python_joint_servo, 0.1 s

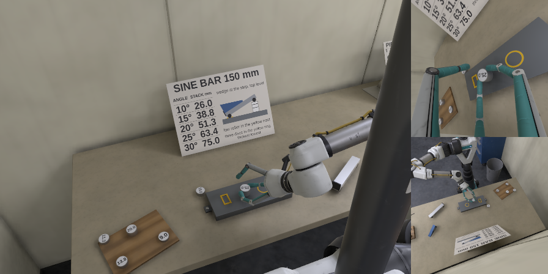R joints 119 54 -120 140 -142 54 83, 516 -82 74, 69 33 -64, -58 -27 -77, 43, tips 0 -34 199, 22 12 200, -21 13 200. Torso joints 293. Camera -129 224 853, 75 -22 -62, -32 -95 -6
arm.servo_j([2.079, 0.939, -2.102, 2.452, -2.473, 0.945, 1.447])
arm.gripper.move(0.043)
arm.move_thumb(0.000, -0.034, 0.199)
arm.move_index(0.022, 0.012, 0.200)
arm.move_middle(-0.021, 0.013, 0.200)
torso.move(0.293)

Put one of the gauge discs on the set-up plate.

arm.servo_j([2.059, 1.143, -2.111, 2.445, -2.456, 0.910, 1.290])
arm.gripper.move(0.027)
arm.move_thumb(0.000, -0.034, 0.200)
arm.move_index(0.013, 0.009, 0.198)
arm.move_middle(-0.012, 0.010, 0.198)
